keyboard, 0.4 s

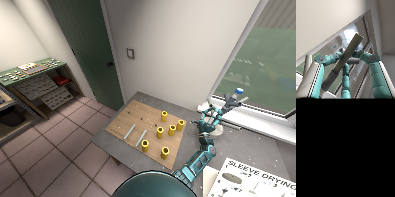R 414 468 396, 44 -71 55, 49 -32 -81, 31, tips 0 -19 154, 23 13 153, -23 13 153. Base. Head 8 43. Camera 731, 0 68 73, 100 0 0

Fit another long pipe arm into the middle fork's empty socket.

> d6 f4 w2 x15
